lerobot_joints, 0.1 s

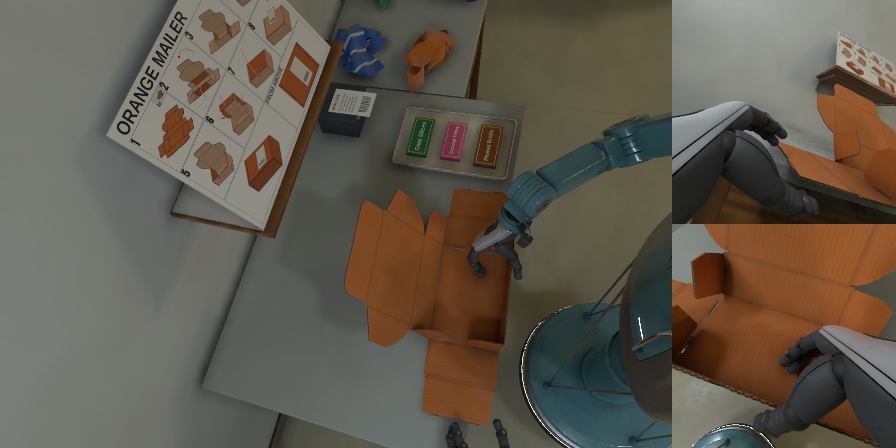R joints 25 25 -41 115 35 -84 65, 382 -52 817, -38 46 -80, 90 -1 -43, 66, tips 15 6 125, 21 87 125, 4 87 125. L joints -14 9 22 81 128 -60 -58, 371 275 787, 46 -86 -22, -85 -35 -40, 80, tips 15 1 124, 21 -94 125, 4 -95 125. Torso joints 303. Base. Camera 437 335 1906, 28 -35 -89, -94 -28 -18
{"right_j1.pos": 25.4, "right_j2.pos": 25.2, "right_j3.pos": -41.3, "right_j4.pos": 115.2, "right_j5.pos": 35.5, "right_j6.pos": -83.6, "right_j7.pos": 65.1, "right_grip.pos": 69, "right_thumb_x.pos": 15.1, "right_thumb_y.pos": 5.7, "right_thumb_z.pos": 124.9, "right_index_x.pos": 21.0, "right_index_y.pos": 86.9, "right_index_z.pos": 125.4, "right_middle_x.pos": 4.1, "right_middle_y.pos": 86.5, "right_middle_z.pos": 125.1, "left_j1.pos": -13.8, "left_j2.pos": 9.4, "left_j3.pos": 21.9, "left_j4.pos": 81.0, "left_j5.pos": 128.2, "left_j6.pos": -59.6, "left_j7.pos": -58.5, "left_grip.pos": 84, "left_thumb_x.pos": 15.1, "left_thumb_y.pos": 1.2, "left_thumb_z.pos": 124.5, "left_index_x.pos": 21.4, "left_index_y.pos": -94.1, "left_index_z.pos": 125.2, "left_middle_x.pos": 4.0, "left_middle_y.pos": -94.6, "left_middle_z.pos": 124.9, "t1.pos": 303.3, "forward.pos": 0.0, "left.pos": 0.0, "turn_left.pos": 0.0}

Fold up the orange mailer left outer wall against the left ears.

{"right_j1.pos": 25.2, "right_j2.pos": 25.0, "right_j3.pos": -41.5, "right_j4.pos": 113.2, "right_j5.pos": 36.1, "right_j6.pos": -83.3, "right_j7.pos": 64.5, "right_grip.pos": 79, "right_thumb_x.pos": 15.6, "right_thumb_y.pos": 7.6, "right_thumb_z.pos": 125.2, "right_index_x.pos": 21.1, "right_index_y.pos": 87.1, "right_index_z.pos": 125.4, "right_middle_x.pos": 0.3, "right_middle_y.pos": 109.8, "right_middle_z.pos": 125.1, "left_j1.pos": -9.7, "left_j2.pos": 9.2, "left_j3.pos": 21.1, "left_j4.pos": 77.6, "left_j5.pos": 127.4, "left_j6.pos": -58.9, "left_j7.pos": -59.5, "left_grip.pos": 84, "left_thumb_x.pos": 15.2, "left_thumb_y.pos": 1.0, "left_thumb_z.pos": 124.5, "left_index_x.pos": 21.6, "left_index_y.pos": -94.5, "left_index_z.pos": 125.4, "left_middle_x.pos": 4.0, "left_middle_y.pos": -94.7, "left_middle_z.pos": 124.8, "t1.pos": 302.7, "forward.pos": -0.1, "left.pos": 0.0, "turn_left.pos": 0.0}
